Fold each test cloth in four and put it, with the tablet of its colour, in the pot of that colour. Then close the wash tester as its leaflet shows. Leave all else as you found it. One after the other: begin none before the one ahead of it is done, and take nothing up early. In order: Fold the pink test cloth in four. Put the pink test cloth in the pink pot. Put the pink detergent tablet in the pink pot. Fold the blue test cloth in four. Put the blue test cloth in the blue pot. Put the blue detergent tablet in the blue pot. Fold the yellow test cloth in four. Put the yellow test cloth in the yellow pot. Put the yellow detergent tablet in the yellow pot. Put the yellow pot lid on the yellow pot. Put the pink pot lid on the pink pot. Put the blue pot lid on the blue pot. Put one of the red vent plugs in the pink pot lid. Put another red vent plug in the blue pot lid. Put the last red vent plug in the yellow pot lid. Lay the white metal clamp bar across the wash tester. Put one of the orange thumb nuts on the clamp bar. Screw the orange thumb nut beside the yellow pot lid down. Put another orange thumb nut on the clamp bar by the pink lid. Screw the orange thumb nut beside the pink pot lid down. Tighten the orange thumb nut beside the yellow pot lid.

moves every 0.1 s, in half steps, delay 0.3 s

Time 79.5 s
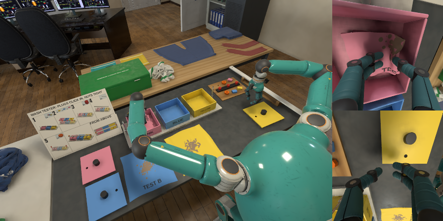C546 R622683441500600500542500409022t500480646i512519647m488519646e695635430 L449695426489596524460474588020t500519645i512482647m488482646e471639339

L502480498
L502470494
L502462492498500498500
L504460490
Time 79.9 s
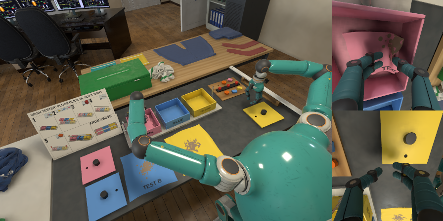C546 R622683441500600500542500409022t500480646i512519647m488519646e695635430 L449693426489596524461474588020t500519645i512482647m488482646e471638338

L507462488496500498500
L507460486494500498500
L507460482492500498500
L509462480492500498500
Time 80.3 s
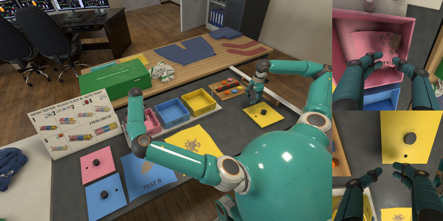C546 R622683441500600500542500409022t500480646i512519647m488519646e695635430 L450685424490597523460475588020t500519645i512482647m488482646e471636337

L509464476492498496500
L511466475492498496500
L511470477494500498500
L511474478494500498500
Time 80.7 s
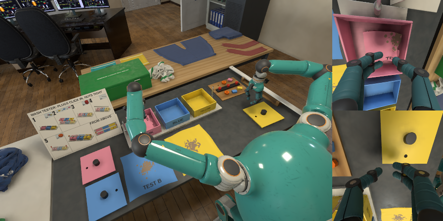C546 R622683441500600500542500409022t500480646i512519647m488519646e695635430 L452676420492598518460480589020t500519645i512482647m488482646e472633337

L509482484
L504490490
hold
hold
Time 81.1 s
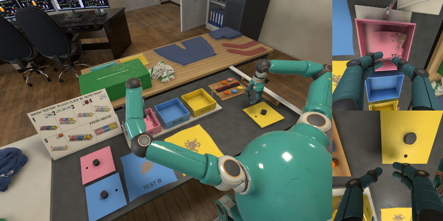C546 R622683441500600500542500409022t500480646i512519647m488519646e695635430 L454670414494599513459485590020t500519645i512482647m488482646e472631335

L500500500
hold
L502500500
L510500496498500500500
L523500489
L543498480498500498500
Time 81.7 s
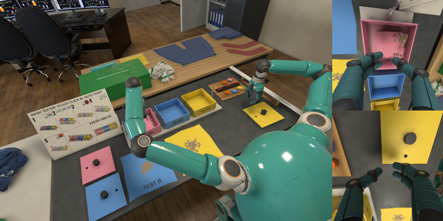C546 R622683441500600500542500409022t500480646i512519647m488519646e695635430 L455669413494599513459486590020t500519645i512482647m488482646e472631335

L563498473496500498500
L582500468494500498500e499488472
L592500464494500496500
L594500460494500496500
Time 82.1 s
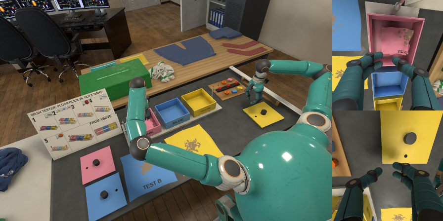C546 R622683441500600500542500409022t500480646i512519647m488519646e695635430 L464669409495599511459488590020t500519645i512482647m488482646e471630331

L596500461494502496500
L596500461494500496500
L596500461494500496500
L596500461492500496500
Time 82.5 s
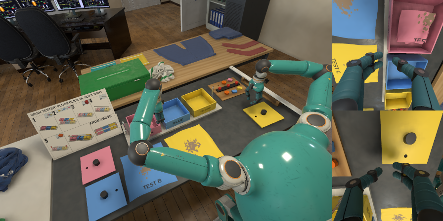C546 R622683441500600500542500409022t500480646i512519647m488519646e695635430 L484669401496600507459492591020t500519645i512482647m488482646e471628326

L594498462492500496500
L586500466494500496500e507484512
L573500471496500496500e508484510
L551500478496500498500
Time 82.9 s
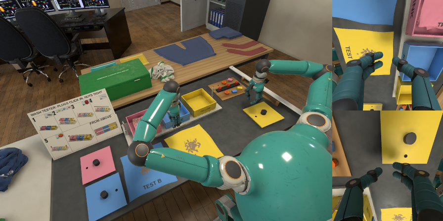C546 R622683441500600500542500409022t500480646i512519647m488519646e695635430 L505669392498600503458497591020t500519645i512482647m488482646e472626326

L531500487
L514500495
hold
hold
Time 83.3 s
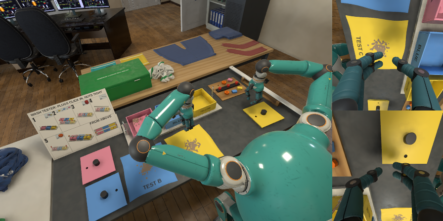C546 R622683441500600500542500409022t500480646i512519647m488519646e695635430 L517669387499600501458499591020t500519645i512482647m488482646e473624328

hold
B500498504
B502492517
B504483534
B507476549
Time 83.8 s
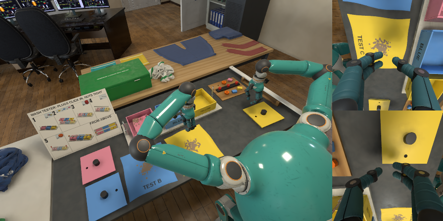C546 R622683441500600500542500409022t500480646i512519647m488519646e695635430 L518669387500600500458499591020t500519645i512482647m488482646e473624328

B508473557
B508472558
B507475552
B505481539
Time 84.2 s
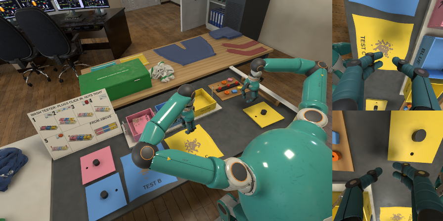C546 R614683447500600500552500414022t500480646i512519647m488519646e686635447 L517669381499600500448499586020t500519645i512482647m488482646e480624316

B503489523
hold
hold
hold
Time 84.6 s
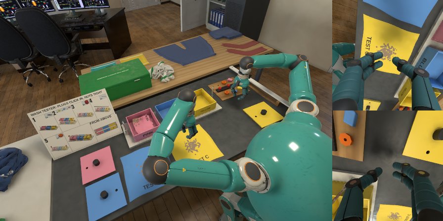C546 R604683454500600500563500423022t500480646i512519647m488519646e677635461 L517669375499600500437499577020t500519645i512482647m488482646e488624306

hold
hold
hold
hold
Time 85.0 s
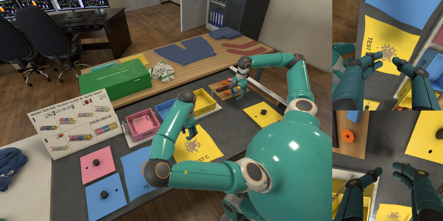C546 R603683453500600500564500423022t500480646i512519647m488519646e677635461 L516669374499600500436499577020t500519645i512482647m488482646e488624306

R502500504500504500500
R506500508500508500500i500501500m500501500
R511500517500516500500
R515500525500524500500t500499500m500502500
R516500533500530500500i500501500
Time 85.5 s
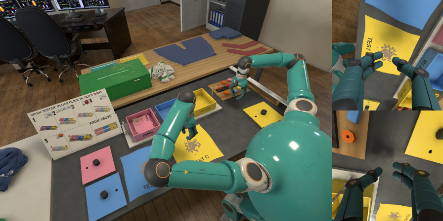C546 R604683454500600500562500422022t500480646i512519647m488519646e677635461 L516669374499600500436499577020t500519645i512482647m488482646e488624306

R518502539500534500500t500498500i500501500
R518502543500534500500i500501500
R518500547502534498500t500498500i500502500m500501500
R518500549502536498500
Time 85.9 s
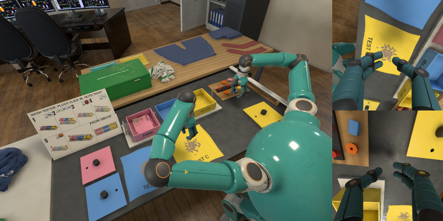C546 R607683460500600500546500411025t500479646i512520647m488521646e681636460 L516669374499600500436499577020t500519645i512482647m488482646e488624306

R516502551500536500500m500502500
R514502553500534500500t500499500i500501500
R513502555502534500500t500499500i500501500m500502500
R511504557502534500500t500499500i500501500
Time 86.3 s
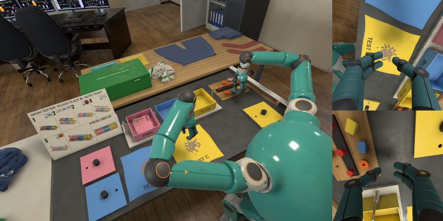C546 R611683470500600500521500402028t500477646i512522647m488521646e684636459 L516669374499600500436499577020t500519645i512482647m488482646e488624306

R511504559500534500500t500498500i500502500
R511502559500534500500m500501500
R509502561502536500500m500502500e486498505
R509502562502536498500t500499500i500501500
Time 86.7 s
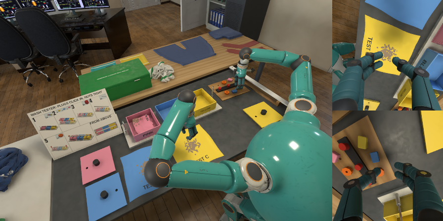C546 R613683483500600500495500400030t500476646i512523647m488523646e683637459 L516669374499600500436499577020t500519645i512482647m488482646e488624306

R509502562502534500500m500501500
R509508564502534500500
R507514570502534500500
R504520574502534498500
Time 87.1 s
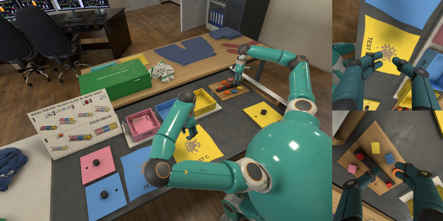C546 R615684496500600499468499405034t500474646i512525647m488525646e679638461 L516669374499600500436499577020t500519645i512482647m488482646e488624306

R502524576502532498500
R501524572502530500500
R501522564502526500500
R500516546502518500500
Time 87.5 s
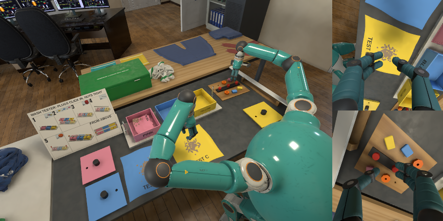C546 R617687512500600500445500416034t500474646i512525647m488525646e671641464 L516669374499600500436499577020t500519645i512482647m488482646e488624306

R499510528502510500500
R499504512
hold
hold
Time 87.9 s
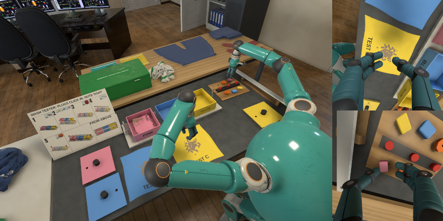C546 R616691524500600500432500427034t500474646i512525647m488525646e662643466 L516669374499600500436499577020t500519645i512482647m488482646e488624306

R500504502
R500510506
R500518508500498500500
R502524510500496500500
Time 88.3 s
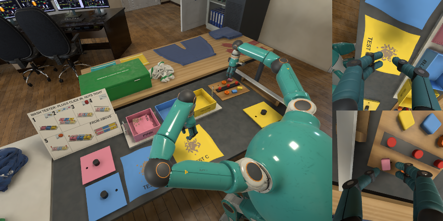C546 R616691525500600500431500427034t500474646i512525647m488525646e662643466 L516669374499600500436499577020t500519645i512482647m488482646e488624306

R502528510500496500500
R502532506500496500500e496508502
R500532502e500502500
R500528500e504506502
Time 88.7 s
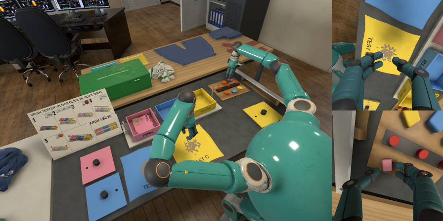C546 R617696527500600500433500426034t500474646i512525647m488525646e661646467 L516669374499600500436499577020t500519645i512482647m488482646e488624306

R500520500
R500512500
R500506500
hold
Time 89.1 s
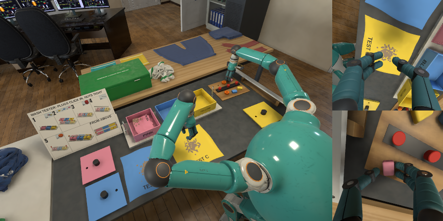C546 R617702527500600500434500425034t500474646i512525647m488525646e661647467 L516669374499600500436499577020t500519645i512482647m488482646e488624306

hold
Rt500505500i500495500m500496500
hold
Rt500505500i500495500m500495500
Rt500505500i500494500m500496500
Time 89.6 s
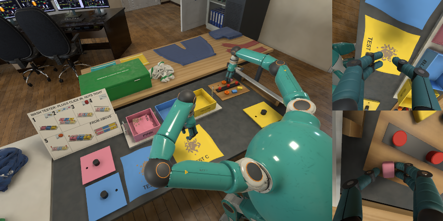C546 R616703527500600500434500425033t500475646i512524647m488524646e661647467 L516669374499600500436499577020t500519645i512482647m488482646e488624306

Rt500505500m500496500
Rt500501500i500494500m500501500
Ri500493500
Rt500505498i500496498m500497499
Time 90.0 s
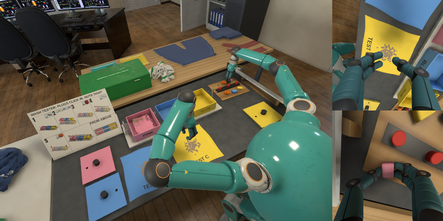C546 R616703527500600500434500425024t500480646i512522647m488520647e661647467 L516669374499600500436499577020t500519645i512482647m488482646e488624306

Rt500510496i500493497m500493498
Rt500513495i500491496m500490497
Ri500490497
hold
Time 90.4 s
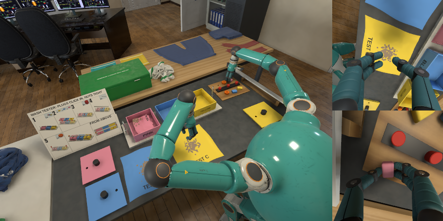C546 R616703527500600500434499425023t500481645i512521647m488520646e661647467 L516669374499600500436499577020t500519645i512482647m488482646e488624306

hold
R502496502
R502486502
R500470500
R498458498
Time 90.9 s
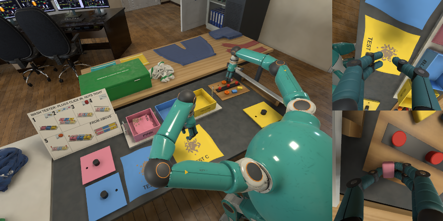C546 R617703527500600500434500425021t500482645i512521647m488520646e661647467 L516669374499600500436499577020t500519645i512482647m488482646e488624306

R498450496t500507498i500493498m500493498
R500446492500498500500
R503446486500496500500
R501448476500494500500
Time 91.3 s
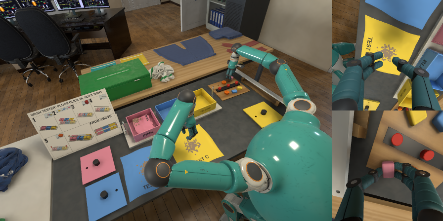C546 R616695527500600500434500425022t500482645i512521647m488520646e661644467 L516669374499600500436499577020t500519645i512482647m488482646e488624306

R500450468500494500500
R500454462498496500500
R500460458498496500500
R502468460500496500500
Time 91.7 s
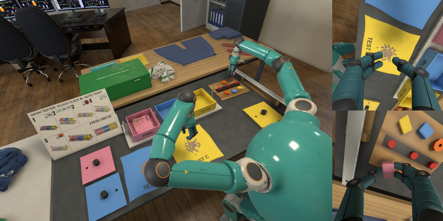C546 R617683522500600501437500423022t500481645i512520647m488520646e664640465 L516669374499600500436499577020t500519645i512482647m488482646e488624306

R501476470
R499486482498498500500
R498494492
hold
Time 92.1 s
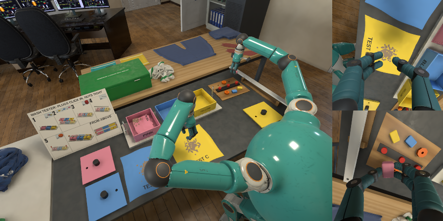C546 R617676514500600501439501421022t500481645i512520647m488520646e670637463 L516669374499600500436499577020t500519645i512482647m488482646e488624306

hold
hold
R498496494500496500500
R495490486500492500500e504490496
R485482473500484500500e502486496
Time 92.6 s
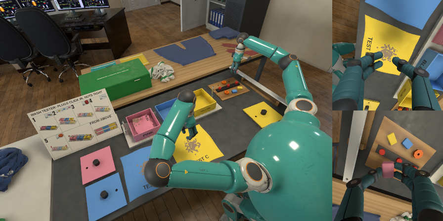C546 R617675513500600500439500421022t500481645i512520647m488520646e670637463 L516669374499600500436499577020t500519645i512482647m488482646e488624306

R478474463500478500500
R468468454500472500500
R460468448500468500500
R455472444498468500500
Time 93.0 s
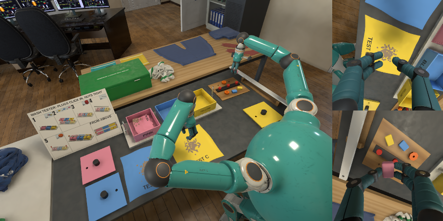C546 R614671507500600500448500414022t500481645i512520647m488520646e671634463 L516669374499600500436499577020t500519645i512482647m488482646e488624306

R451480444498468500500
R445488445498468500500
R441494445500466500500e468490502
R437496445500468502500e464490502
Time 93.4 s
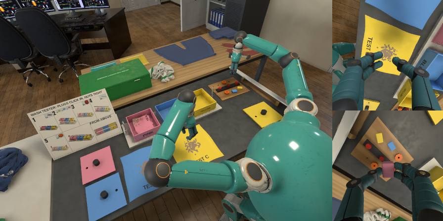C546 R605665495500600500470500404022t500481645i512520647m488520646e667633463 L516669374499600500436499577020t500519645i512482647m488482646e488624306

R431496443498468502500e458494502
R425498440498468500500
R421498440500468500500
R417500440500468500500
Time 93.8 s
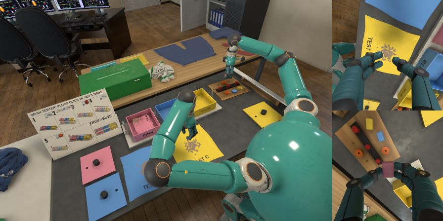C546 R591664483500600500495500400022t500481645i512520647m488520646e659631464 L516669374499600500436499577020t500519645i512482647m488482646e488624306

R415498442500468502500e426494492
R418500446498472502500e433480485
R428500453498476500500e437478481
R447498467500482500500e453490486
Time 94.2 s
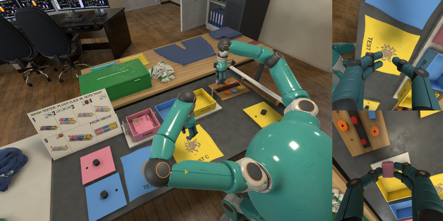C546 R573664470500600500519500402022t500481645i512520647m488520646e643630463 L516669374499600500436500577020t500519645i512482647m488482646e488624306

R467500480500490502500e468498492
R484500491500496502500e490496496
Re500496498
hold
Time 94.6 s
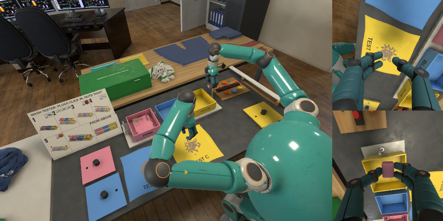C546 R561664462500600500533500405022t500481645i512520647m488520646e633627460 L516669374499600500436499577020t500519645i512482647m488482646e488624306

hold
B500501500
B500503499
B500505498
B501508497
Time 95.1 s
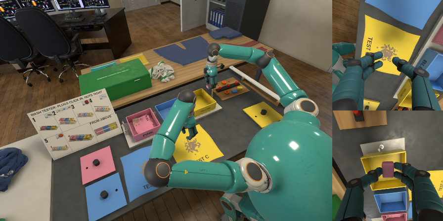C546 R560664462500600500533500406022t500481645i512520647m488520646e632627460 L516669374499600500436499577020t500519645i512482647m488482646e488624306

R500500500 B501511497
B501513496
B502516495
B502519495
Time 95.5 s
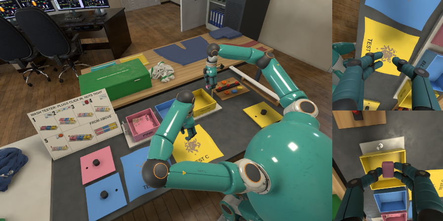C546 R559664461500600500532500405022t500481645i512520647m488520646e631627458 L514669373499600500437499578020t500519645i512482647m488482646e485624305

B502521494
B502523493
B502525492
B503527492
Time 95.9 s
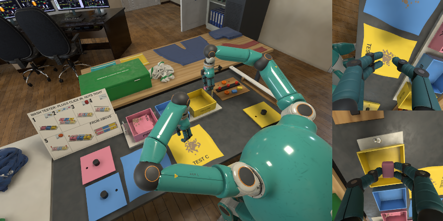C546 R554664457500600500531500405022t500481645i512520647m488520646e626627453 L508669370499600500438499579020t500519645i512482647m488482646e478624303

B503529491
Ri500494499 B503531491
B503532490
B503534490
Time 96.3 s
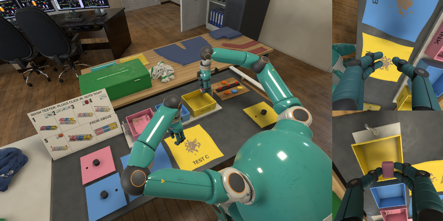C546 R548664452500600500528500404022t500481645i512520647m488520646e619627446 L499669367499600500440499580020t500519645i512482647m488482646e468624300

B503536489
B504537489
B504537489
B504538489
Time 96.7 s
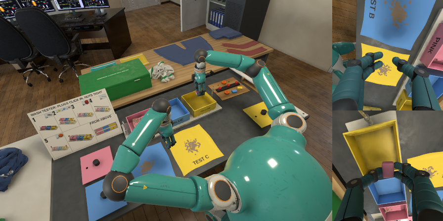C546 R539664446500600500525500403022t500481645i512520647m488520646e610627438 L488669362499600500443499582020t500519645i512482647m488482646e454624297

B504539488
B504539488
B504539488
B504540488
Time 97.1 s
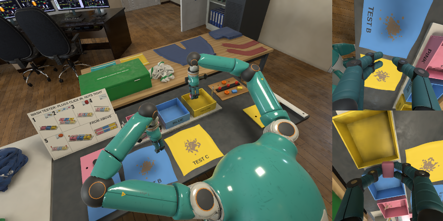C546 R529664440500600500522500402022t500481645i512520647m488520646e600627429 L475669358499600500446499584020t500519645i512482647m488482646e439624294

B504540488
B504539488
B503538489
B503537489
